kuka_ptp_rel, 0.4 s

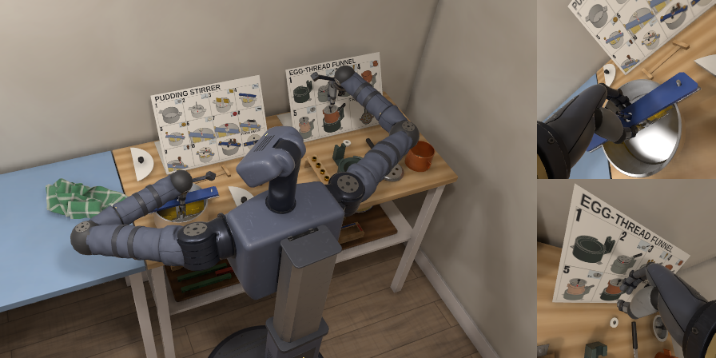R joints 98 71 -91 82 67 -69 44, 601 -530 203, 0 0 -100, 87 -50 0, 17, tips 15 30 124, 24 62 125, 6 63 125, -10 40 66, -22 39 60. L joints 68 52 -77 134 42 -86 74, 452 149 99, 0 0 -100, -100 9 0, 36, tips 15 -21 125, 24 -72 126, 6 -72 125, -10 -43 56, -22 -42 51. Torso joints 703. Base. Camera -761 517 1520, 60 -35 -72, -45 -89 6

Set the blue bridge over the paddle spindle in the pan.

R: GRIP(17.8)
L: PTP_REL {A1 0.01, A2 0.01, A3 -0.01, A4 -0.08, A5 0.02, A6 0.07, A7 -0.05}
L: GRIP(45.8)
L: SET_thumb({thumb_x -0.1, thumb_y 11.9, thumb_z 1.1})
L: SET_index({index_x 0.2, index_y -7.9, index_z 0.6})
L: SET_middle({middle_x 0.1, middle_y -8.9, middle_z 1.1})
